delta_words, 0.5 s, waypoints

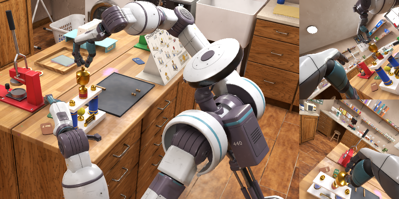R -220 753 1557, -6 100 3, -89 -6 44, 9, tips 21 43 153, 34 73 155, 8 71 154. L -286 859 1271, -38 66 65, 33 75 -57, 119, tips 21 14 152, 30 -130 154, 6 -130 154. Base. Camera 1081, 4 51 86, 100 -8 0

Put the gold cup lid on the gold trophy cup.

R right 90 up 31 away 29 open 32t501485500i500516499m500518500 L right 1 up 1 tipaway 0i500500500m500500500 B500500500
